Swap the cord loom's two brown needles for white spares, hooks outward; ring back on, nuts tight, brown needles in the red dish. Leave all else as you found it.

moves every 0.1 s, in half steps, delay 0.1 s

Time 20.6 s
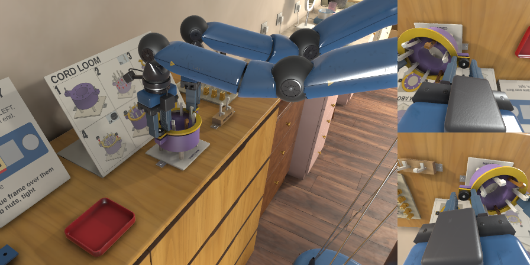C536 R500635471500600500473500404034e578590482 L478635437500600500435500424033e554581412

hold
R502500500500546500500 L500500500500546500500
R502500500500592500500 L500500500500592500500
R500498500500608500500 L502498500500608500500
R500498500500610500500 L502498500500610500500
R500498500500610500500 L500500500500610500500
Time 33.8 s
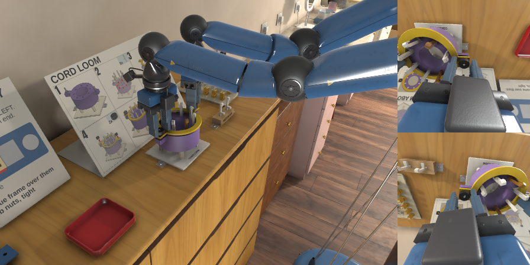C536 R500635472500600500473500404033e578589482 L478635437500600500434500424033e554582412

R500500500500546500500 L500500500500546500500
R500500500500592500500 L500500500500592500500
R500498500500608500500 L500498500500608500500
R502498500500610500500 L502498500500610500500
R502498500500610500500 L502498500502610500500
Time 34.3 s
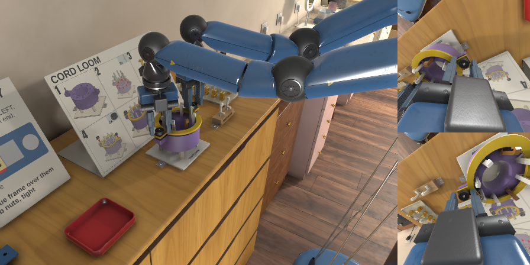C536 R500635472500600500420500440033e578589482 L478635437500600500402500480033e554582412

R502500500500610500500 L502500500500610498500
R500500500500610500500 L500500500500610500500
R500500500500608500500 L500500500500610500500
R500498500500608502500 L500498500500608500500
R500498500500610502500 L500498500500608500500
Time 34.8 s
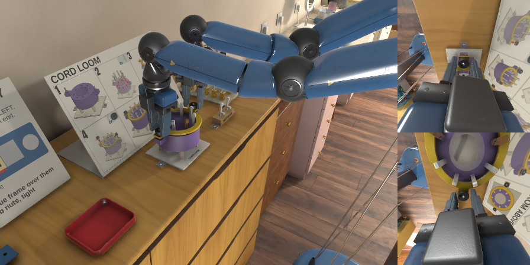C536 R500635472500600500408500539033e578589482 L478635437500600500434500575033e554581412

R502500500498610500500 L502498500502610500500
R502500500498610500500 L502500500500610500500
R502500500500610500500 L500500500500610500500
R500498500500610500500 L500500500500610500500
R500498500500610500500 L500498500500610500500
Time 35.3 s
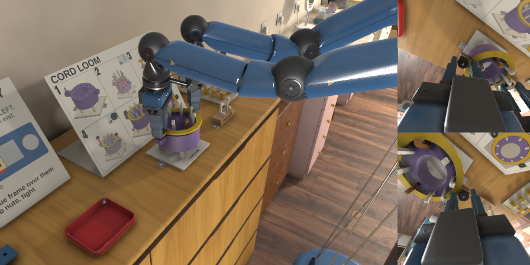C536 R500635472500600500488500599033e578590482 L478635437500600500532500595033e554581412

R500500500498608500500 L502498500500608500500
R502500500498608500500 L502498500500608500500
R502498500500610500500 L502500500500610500500
R500498500500610500500 L500500500500610500500
R500500500500608500500 L500500500500608500500
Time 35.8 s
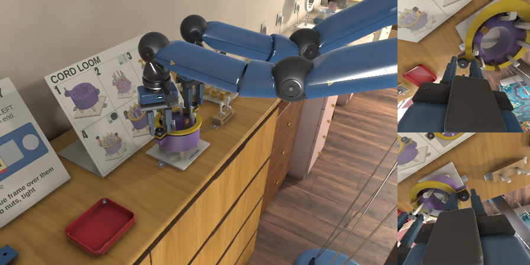C536 R500635472500600500580500560033e578589482 L478635437500600500598500521033e554582412

R500500500500610500500 L500498500500610500500
R500498500500610500500 L500498500500610500500
R502498500500610502500 L500500500500610500500
R502500500500610502500 L502500500502610500500
R502500500498608500500 L502498500502610500500
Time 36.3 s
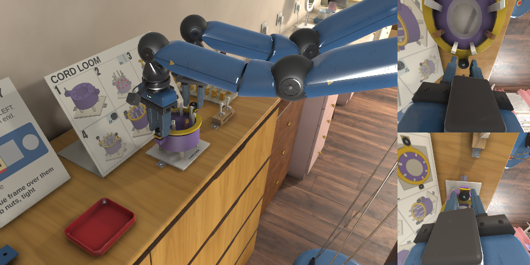C536 R500635472500600501592500461033e578589481 L478635437501600500567499426033e553581412

R500498500498602500481 L500498500500602500481
R500498500500566500500 L500498500500564500500
R500500500500518500500 L500498502500518500500
R500500500500458500500 L502500500500460500500
R500500500500412500500 L500500502500412502500
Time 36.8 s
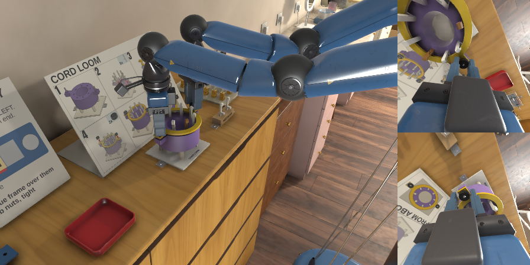C536 R500635471500600500559500419025e578589482 L478635437501600500519500402023e553581412

R500500502500394500500 L500500500500394500500
R500500502500392500500 L500500500500390500500
R500500502502392500500 L500500500500390500500
R500500502502390500500 L502500500498390500500
R500500502500390500500 L502500500498390500500
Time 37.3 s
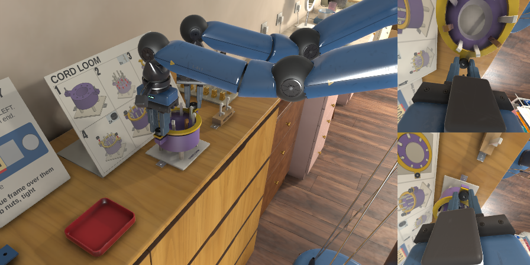C536 R500635471500600500600500506024e578589481 L478635437500600500593500463023e553581412

R500500502500390500500 L502500500500390498500
R500500502500390500500 L502500500500390500500
R500500502500390500500 L502500500500390500500
R500500502500392502500 L502500500500392498500
R498500502500392502500 L502500502500390498500
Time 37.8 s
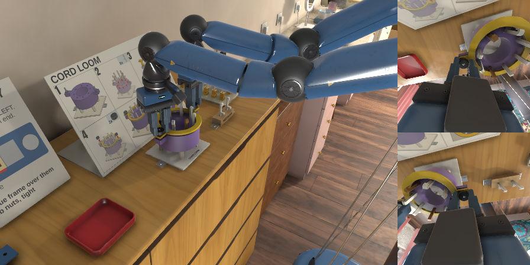C536 R500635471500600500544500590024e578589482 L477634437500600500578500562023e554582412

R498498502500390500500 L504500501500390498500
R498498502500390500500 L504500501500390498500
R498500502500390502500 L504500501500390498500
R498500500500390502500 L504500501500390500500
R500500500500390502500 L504500501500390500500
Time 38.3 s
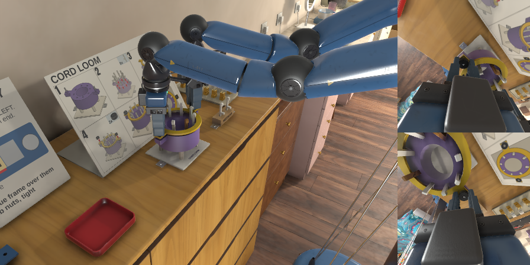C536 R500635471500600500445500584024e578589482 L477634436500600500486500599023e553581412

R500500500500390502500 L504500501500392498500
R500498500502390500500 L504500501500392498500
R500498500502392500500 L503500504500390500500
R500498500500390502500 L503500504500390500500
R500498500500390500500 L503498504502390500500
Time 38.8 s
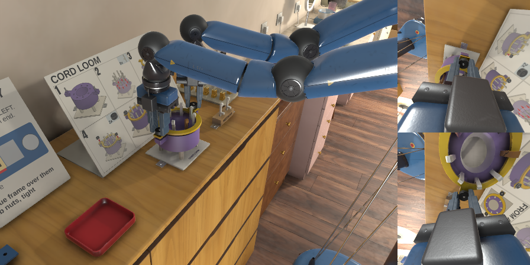C536 R500635471500600500400500495024e578589481 L477634436500600499407500537022e554581412

R500496500500390500500 L502498502502390500500
R500496500500390500500 L502496502500392500500
R502498500500390500500 L502496502500392500500
R502498502500398500500 L500496502500398500500
R500498502500436500500 L500498502500434500500
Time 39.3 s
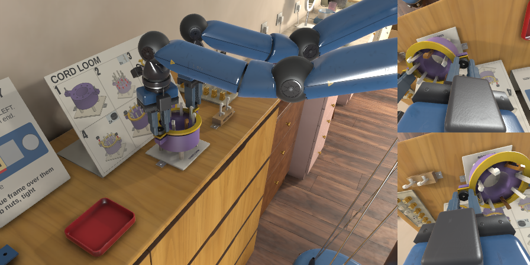C536 R500634471500600500454500411024e578589481 L478634436500600500421500439022e554582412

R500496502500476500500 L500498502500474500500
hold
L500498502
hold
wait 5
R502482502500504500500 L502482500500504500500
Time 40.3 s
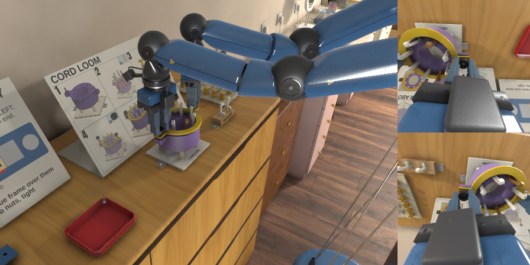C536 R500634472500600500472500404024e578589481 L478634437500600500435500424023e553581412

R503468506500514500500 L502468498500512500500
R502470512500540500500 L502470490500534500500
R503480518498562500500 L506480483500556500500
R503490520500574500500 L505490479500568500500
R505498519500578500500 L503498477500572500500
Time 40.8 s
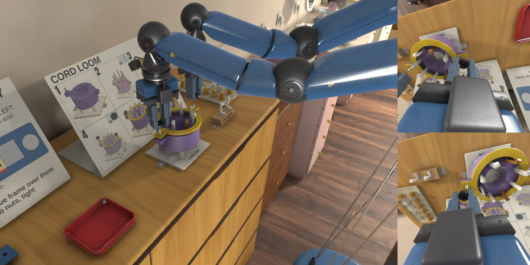C536 R500628475500600500441500419024e577588483 L478628434500600500414500449023e553582411

R503500520500578500500 L502500475500572500500
R503500520500576500500 L505500477500572498500
R503498520500576500500 L505500479500572498500
R503500520500578500500 L505500479500572500500
R503502520500578500500 L505502477500574500500
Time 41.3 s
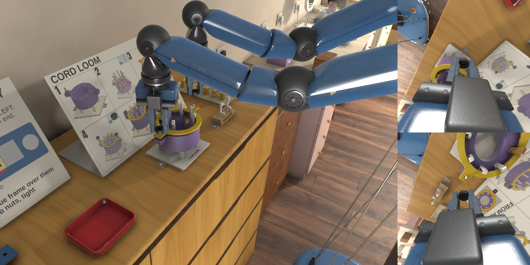C536 R501628480500600500402500481024e578590486 L479628428501600500401501515023e554585408

R503506520500578500500 L503508477500574500500
R503512520500578500500 L503514477500572500500
R503518520500578500500 L503520477500572500500
R503524520500578500500 L503528477500574500500
R503532522500578500500 L505538479500574500500
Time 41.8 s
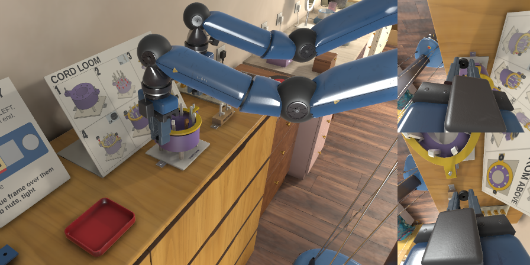C536 R501631486500600500415500553024e579592488 L480632422500600500434500575023e555590405

R503546522500578500500 L505552479500572500500
R503558520500576500500 L503564479500572500500
R501572518500574502500 L505574479500568500500
R501578518500572502500 L503574481500562500500
R502570516500558500500 L502562486500546500500
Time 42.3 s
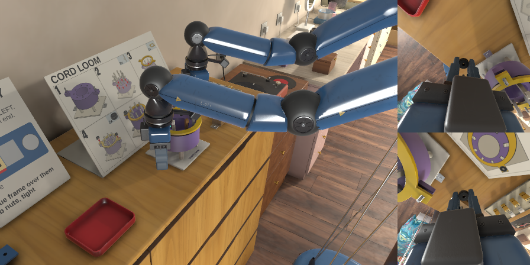C536 R502647491500600500472500596024e581595491 L481649416501600500496500600023e558596401

R502552512500542502500 L501546492500530502500
R501538506500524502500 L503534495500518502500
R502530502498512500500 L504526497500508500500
R502524500 L502522498500504500500
R500522500500502500514 L500520498500502500516
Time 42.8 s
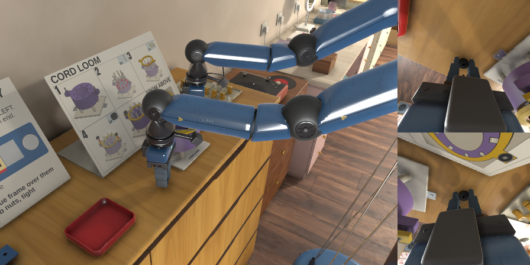C536 R502660493500600500500500600024e582597493 L481660414500600500517500598023e560598400

R500514500 L500512500
hold
hold
L502500500
hold
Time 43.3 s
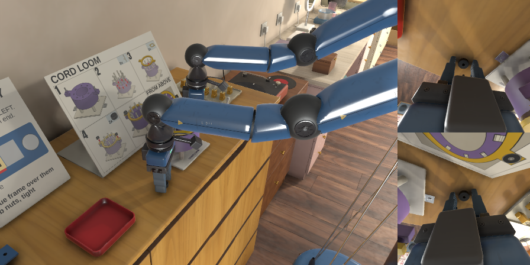C536 R502662493500600500501500600038e582596493 L481662414501600500518500598039e559597400

hold
hold
R500478500500502500500 L500482500
R500454498500506500497 L500460500500500500479
R501434492500522500500 L499440496
R502422486500540500500 L501426494500500502500
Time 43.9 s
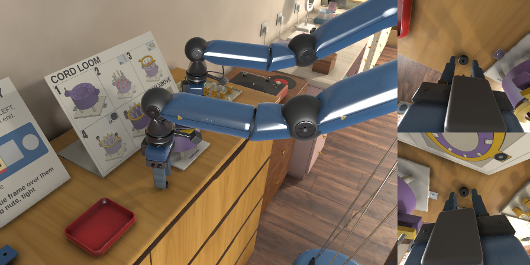C536 R502656493500600500505500600038e582597493 L481657414501600500518500598039e559598400

R499408480500556500500 L501410492
R498402476500566500500 L498402488
R498416476500570500500 L495410479500500502500
R498442476500570498500 L496430470501500504500
R498460474500572498500 L495458466501500504500
